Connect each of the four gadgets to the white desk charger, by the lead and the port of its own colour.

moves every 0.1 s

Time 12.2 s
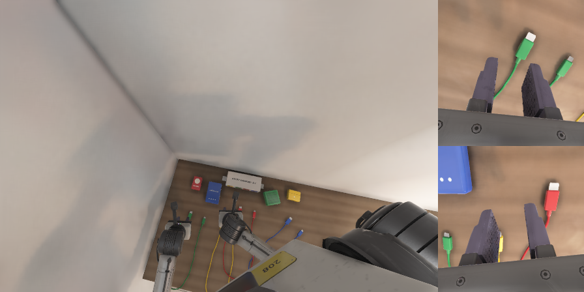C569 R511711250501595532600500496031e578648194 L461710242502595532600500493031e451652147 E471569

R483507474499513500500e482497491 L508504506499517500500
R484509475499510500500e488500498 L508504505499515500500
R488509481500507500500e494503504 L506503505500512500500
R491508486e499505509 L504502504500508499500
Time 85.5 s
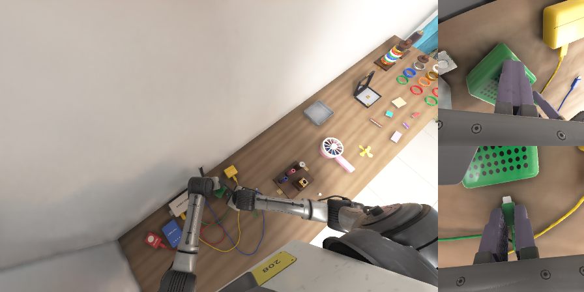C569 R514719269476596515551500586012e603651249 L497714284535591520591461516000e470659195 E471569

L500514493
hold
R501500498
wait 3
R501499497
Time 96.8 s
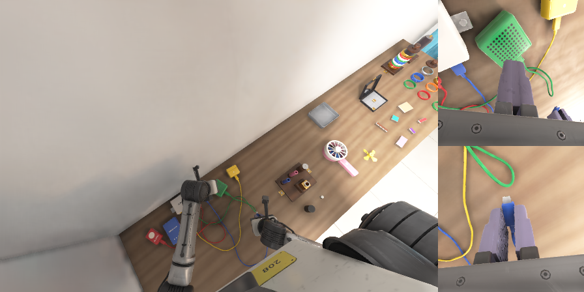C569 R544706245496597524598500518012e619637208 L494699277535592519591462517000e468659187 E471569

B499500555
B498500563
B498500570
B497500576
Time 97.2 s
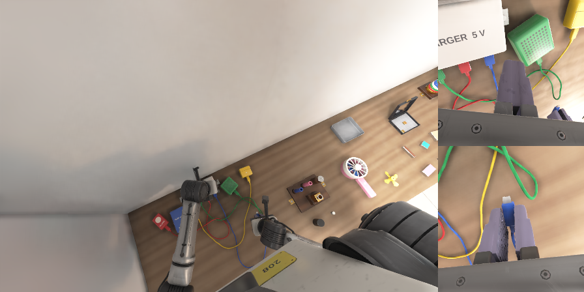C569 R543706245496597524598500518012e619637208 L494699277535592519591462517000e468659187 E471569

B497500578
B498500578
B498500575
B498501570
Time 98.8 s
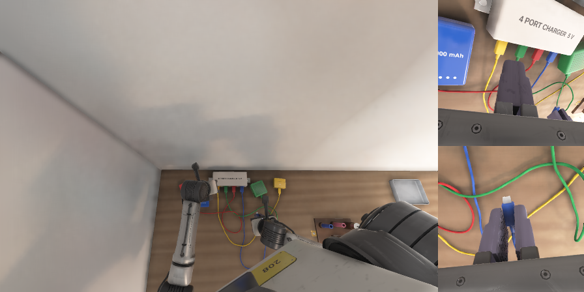C569 R544706245496597524598500518012e619637208 L494699277535592519591462517000e468659187 E471569

R483502499500501500500 L497503499500505497500
R468504498500502500500 L493506499499508495500
R457505496500503500500 L491507498499511493500
R450506496500504500500 L490509498499514492500
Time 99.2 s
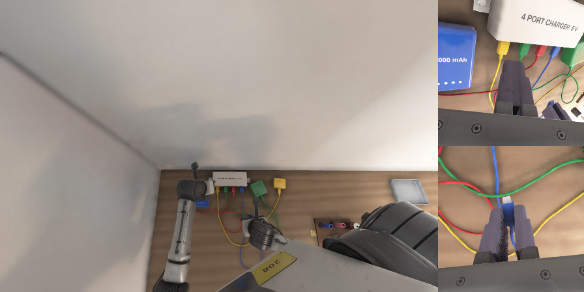C569 R532708244497597524599500515012e608643205 L492701277543589514589456507000e463659189 E471569

R447506495500504500500e449520495 L489509498499515492500
R447506496500504500500e449518498 L489509498499515492500
R447506496500504500500 L490508498499514491500
R447506495500504501500 L490509497498515491500
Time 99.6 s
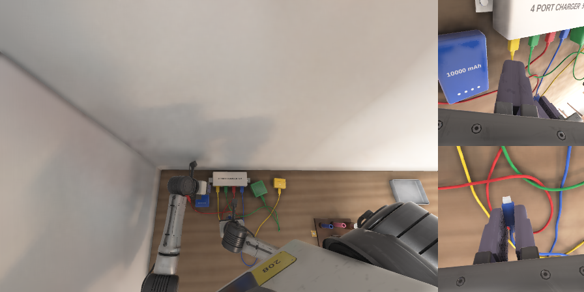C569 R509710242498597524600499509012e586651203 L488705276555583502583445489000e456659194 E471569

R447506495500503501500 L489509497498515492500
R449507497500503500500 L490508498499514492500
R451508498500503500500e454507514 L491508498499512493500
R460511501500503500500e466508525 L493508498499508495500
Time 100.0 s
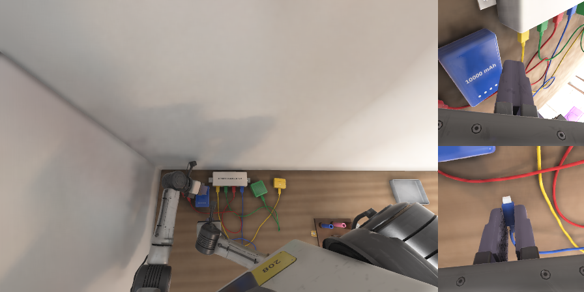C569 R487714240499597524600500504012e564653205 L483708275564576488572436474000e451657200 E471569

R473515508e477509530 L497509499500504498500
R487515513499501501500e488508529 L500512500500503499500
R495513516e496506523 L500515499499503499500
R500508514e498503514 L499514499
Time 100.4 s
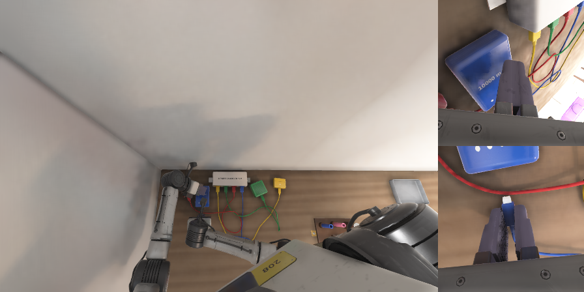C569 R480719245499597524600500502012e558657216 L482713274565574484568433470000e450656203 E471569

R500504509500500500500 L499512497500501499500
R500501503 L499511495
L499511493
L499513491
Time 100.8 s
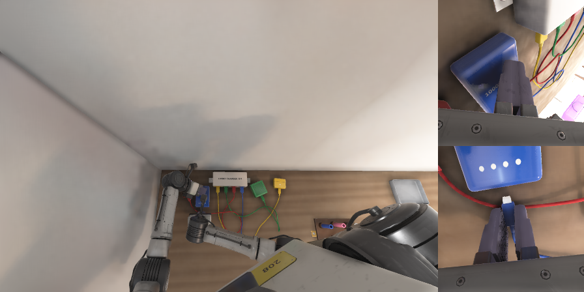C569 R479721247499597524600500502012e557657218 L482716274566573483567432470000e450656204 E471569

L499514490
L499515490
hold
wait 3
R501499496
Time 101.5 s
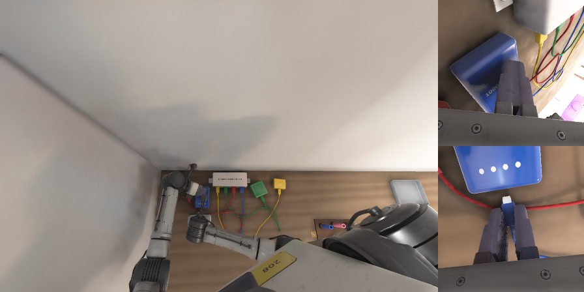C569 R479721247499597524600500502012e557657218 L482716274567572483566431470000e450656204 E471569

R501499495
hold
hold
hold
R500500498
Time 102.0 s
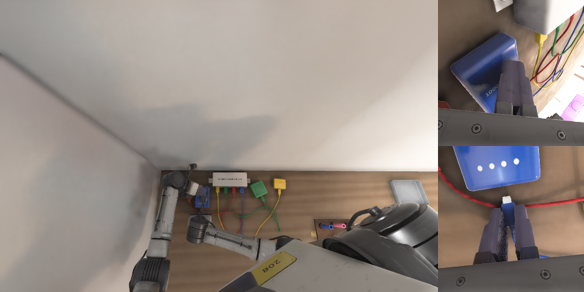C569 R480720247499597524600500502012e558657217 L482716274567572483566431470000e450656204 E471569

R500501500
R500501503501500500500
R500501505
R500500506
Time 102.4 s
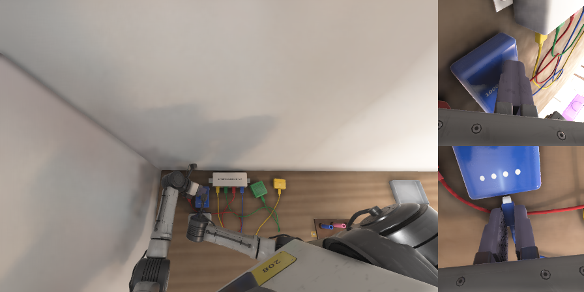C569 R480721249499597525600500502012e557657218 L482716274567572483566432470000e450656204 E471569

R500500506 L499515489
R500500507 L499515488
R500500510 L498516486
R500500511 L498516485
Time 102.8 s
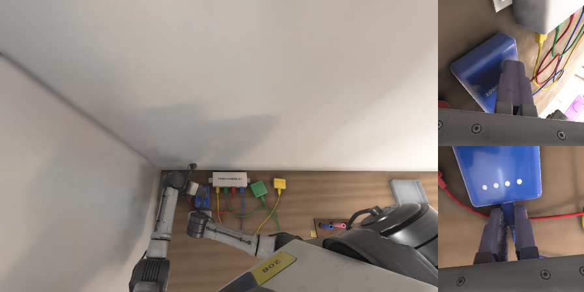C569 R480721251499597523600500503012e557657220 L482716274567572484566432469000e450656204 E471569

R500500512
hold
hold
R500500507 L498516486
R500501505 L498515487
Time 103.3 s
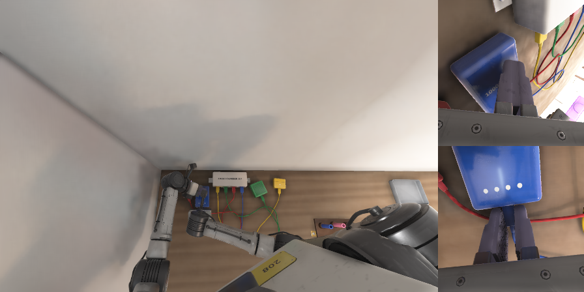C569 R480721252499597523600500502012e557658220 L482716274567573485566432469000e450656203 E471569

R500501502 L498513490
R500501499 L498511492
R500501497 L498510494
R500501496 L498509495
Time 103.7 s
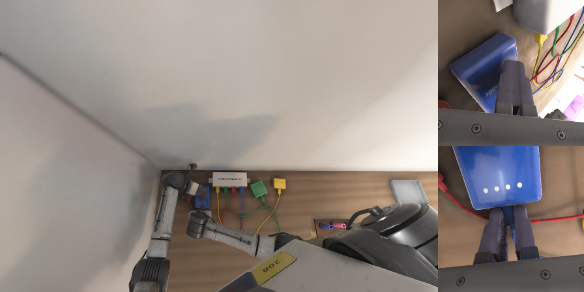C569 R480721251499597525600500502012e557657219 L482716274567572483567432470000e450656204 E471569

R500500495
hold
hold
L499503497
R500500495500500500510 L499499499501500502500
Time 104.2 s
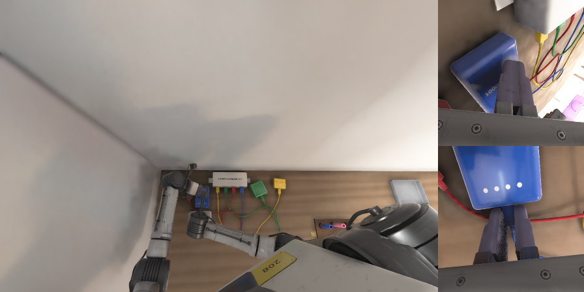C569 R480721251499597526600500502012e557657219 L482716273566573483567432471000e450656204 E471569

L500498501
L500498502
hold
hold
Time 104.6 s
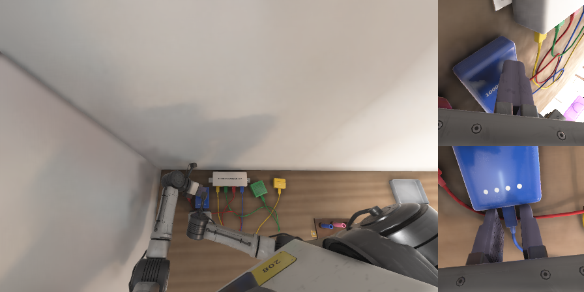C569 R480720250499597526600500502022e557657219 L482715274565574483568433470000e450656204 E471569

R500501500
R500500500 L500499500
R501495500 L500495500
R502488499 L500489499
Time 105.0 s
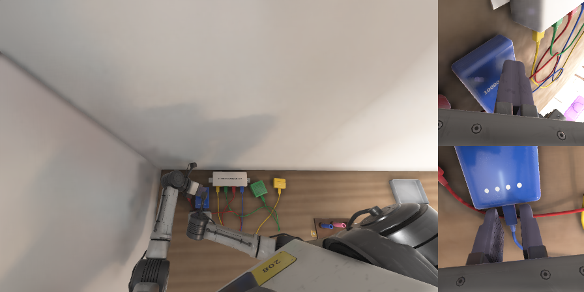C569 R480719250499597526600500502022e557657219 L482714274565574484568433470000e450656203 E471569

R507481494500498500500 L500484495500498502500
R514476489501496500518e520500493 L500482490501495504540
R524475482501493500500 L500486482502492506500
R530476478501492500500 L500490477502489508500
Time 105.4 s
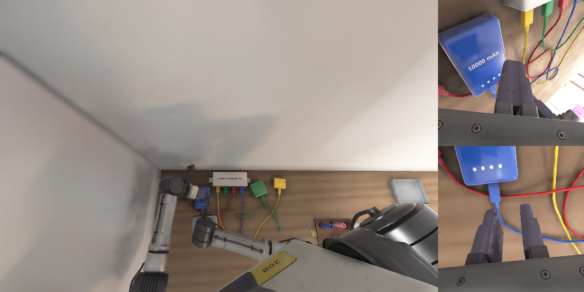C569 R487709245497596526600501510028e566657216 L482707269561579491575439475000e449658194 E471569

R532478475502491500500 L499492474502488509500
R530480476502491500500 L499492474502488510500
R524485482501493500500 L498493474503488510500
R516490489501496500500 L498493475503488509500
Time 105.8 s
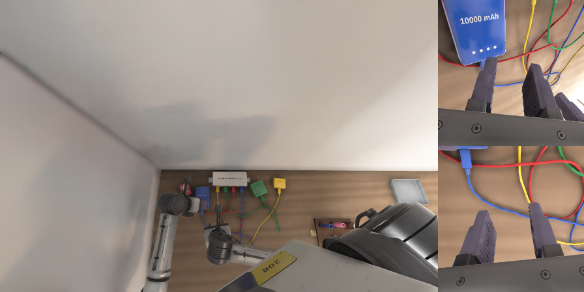C569 R498701237494596528598501520040e581654211 L481703258550587504586451487036e450659177 E471569

R507496495 L498493475502488509500
R502499498 L498493477502489509500
R500500500 L499495482502492507500
L499496489501495504500
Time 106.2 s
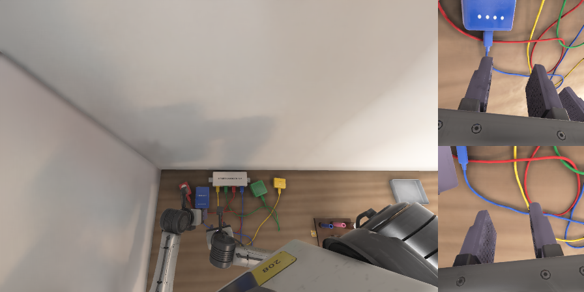C569 R499700236493596528598501521040e583653210 L481700249538592512592461499040e453657163 E471569

L499498495501497502500
hold
hold
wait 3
R500501501
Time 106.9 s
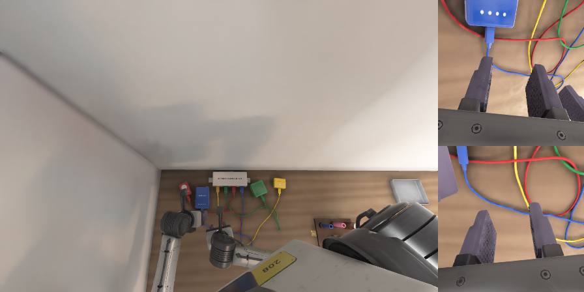C569 R499700236493596528598501521040e583654210 L480700248537592514593463500040e454657161 E471569

R500501503e501502506 L501501500
hold
hold
hold
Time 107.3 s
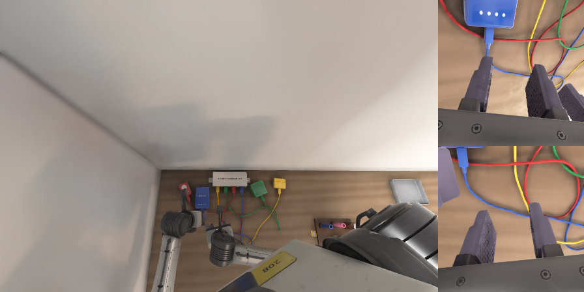C569 R499700237493596528598500521040e583654211 L481700248537592514593462500040e454657161 E471569

hold
hold
hold
hold
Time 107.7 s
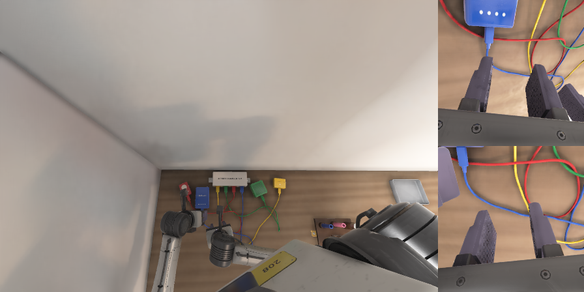C569 R499700237493596528598501521040e583654211 L481700248537592514593462500040e454657161 E471569

hold
hold
hold
hold
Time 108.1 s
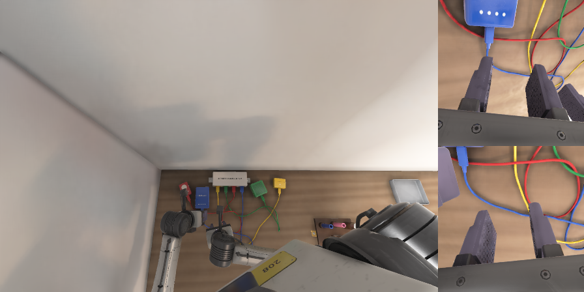C569 R499700236493596528598501521040e583654211 L481700248537592514593462500040e454657161 E471569

done
